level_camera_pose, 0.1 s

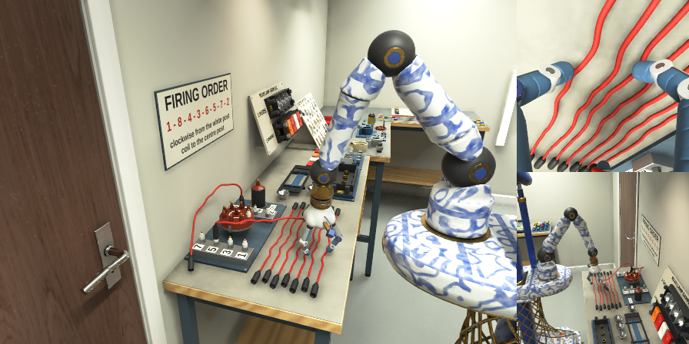R 160 588 867, -2 99 12, -94 -6 34, 110, tips 0 -39 147, 34 20 147, -96 56 128. Base. Camera 623, -1 37 93, 100 3 0
R540647467498599512406494534110t500500500i500500500m500500500 B500500500

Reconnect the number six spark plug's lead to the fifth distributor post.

R541647467498599512406494534111i499499500m499500499
